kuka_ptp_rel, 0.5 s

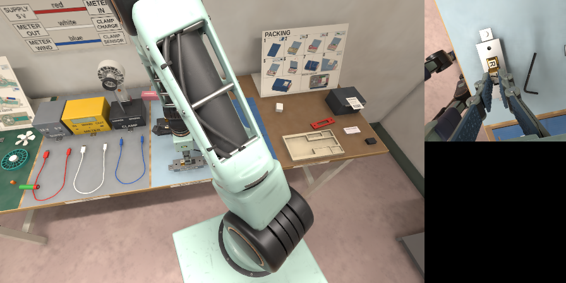R joints -23 37 -14 130 31 16 82, 384 64 66, 0 0 -100, 98 -18 0, 13. Torso joints 431. Base. Camera -14 110 755, 52 -19 -83, -35 -94 0

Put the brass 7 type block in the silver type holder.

PTP_REL {A1 0.30, A2 1.09, A3 0.94, A4 -0.09, A5 0.89, A6 -1.67, A7 0.11}
GRIP(0.0)
